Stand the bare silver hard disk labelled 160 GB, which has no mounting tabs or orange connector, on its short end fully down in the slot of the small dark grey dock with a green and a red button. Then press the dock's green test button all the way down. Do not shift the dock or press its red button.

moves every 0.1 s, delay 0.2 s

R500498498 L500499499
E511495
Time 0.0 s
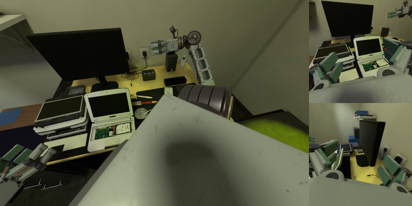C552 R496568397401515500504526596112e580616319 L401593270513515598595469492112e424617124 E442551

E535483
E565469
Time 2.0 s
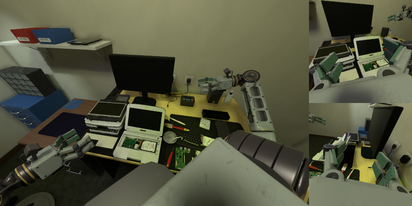C540 R572586380406531516521513597084e616614284 L427598304552515584584469455112e389622161 E466540

R514519495505484489500e518470509 L500498498
R514520496505484490500e521464506
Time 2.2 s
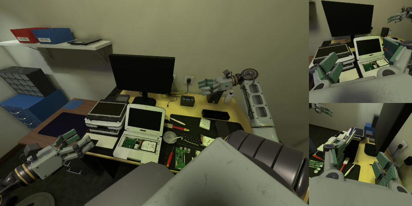C540 R575590379408538506510508599084e618610286 L427598304552515584584469455112e389622161 E466540

R514520496505484490500e520461507
R514521495505483491500e517462509
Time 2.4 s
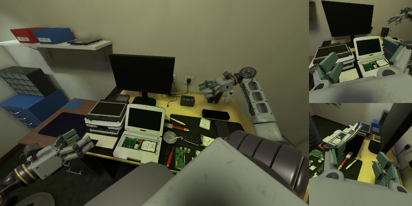C541 R578595378411545496498504600084e622602287 L427598304552515584584469455112e389622161 E466540

R514521496505483491500e513463511
R515522496505483491500e507471513
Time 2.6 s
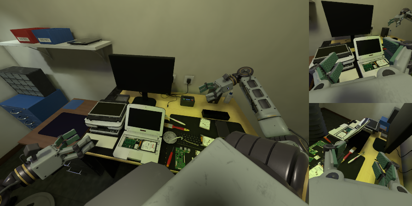C540 R581600378415552487486501599084e626594289 L427598304552515584584469455112e389622161 E466540

R515522496505483492500
R515523495505482492500
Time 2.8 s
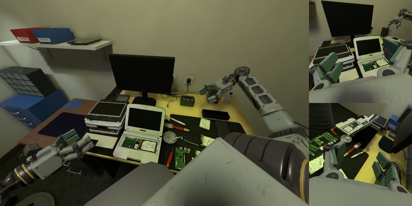C540 R584605377421557479473499596084e628588291 L427598304552515584584469455112e389622161 E466540

R515522496505482492500
R514522496505482493500
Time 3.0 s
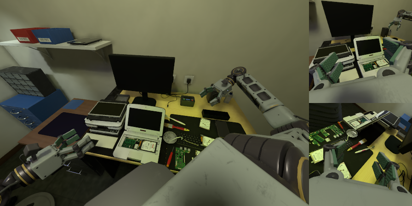C540 R588611376427562471461498592084e628585294 L427598304552515584584469455112e389622161 E466540

R514522496505482493500
R514522496504482494500
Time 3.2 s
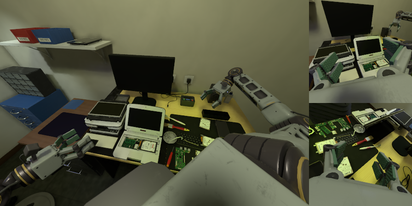C541 R591616376435567464449497586084e627582297 L427598304552515584584469455112e389622161 E466540

R513522496504482494500
R512522497504482494500
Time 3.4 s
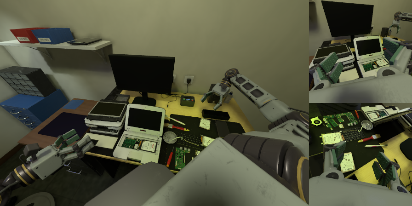C541 R594621375444571457437497578084e627580300 L427598304552515584584469455112e389622161 E466540

R511522497504481495500
R511524497504482496500
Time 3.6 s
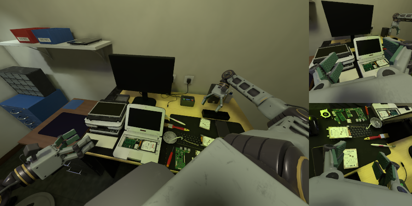C541 R597628374455575451425498566084e626577302 L427598304552515584584469455112e389622161 E466540

R510526497504484496500
R507523498502489497500
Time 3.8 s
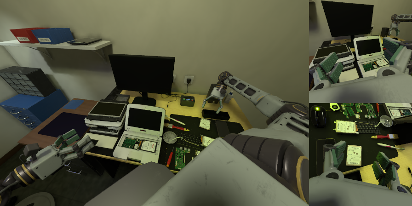C541 R600633374464577447417499555084e625575305 L427598304552515584584469455112e389622161 E466540

R503517499
R501508499
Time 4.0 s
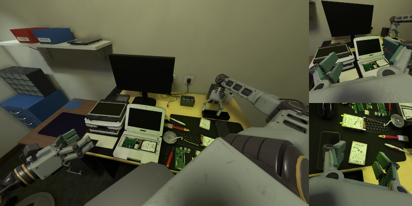C541 R601638374470579446412500548084e625573307 L427598304552515584584469455112e389622161 E466540

R500501498501500500500
hold
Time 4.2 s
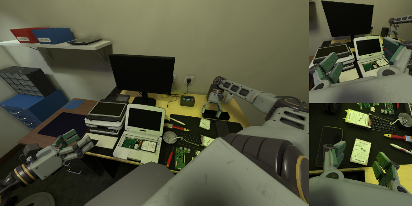C541 R602642374472579445411500546084e624573307 L427598304552515584584469455112e389622160 E466540

hold
hold
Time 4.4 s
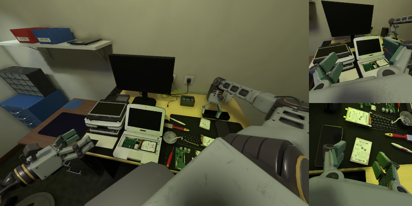C541 R602642374472579445411500546084e624573307 L427598304552515584584469455112e389622160 E466540

hold
R500497498
R499496497
hold
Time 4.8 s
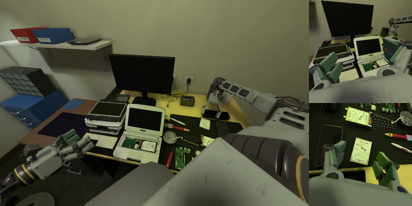C541 R602642374472579446411500546084e624573307 L427598304552515584584469455112e389622160 E466540

hold
hold
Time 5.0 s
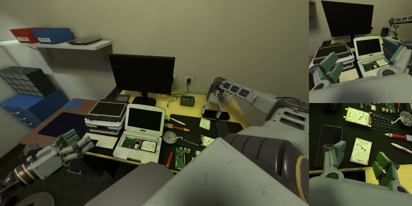C541 R601641373472579446411500546084e625574306 L427598304552515584584469455112e389622161 E466540

R497503501
R493509502e495486513
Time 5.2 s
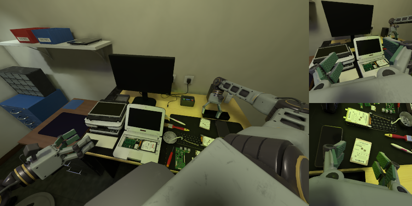C541 R601641373472579446411500546084e625574306 L427598304552515584584469455112e389622161 E466540

R494517502500499500500e493484514
R497522500e492485514
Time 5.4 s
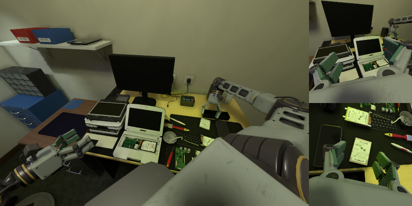C541 R600643374472579445411500546084e624571308 L427598304552515584584469455112e389622161 E466540

R499519500
R500515499
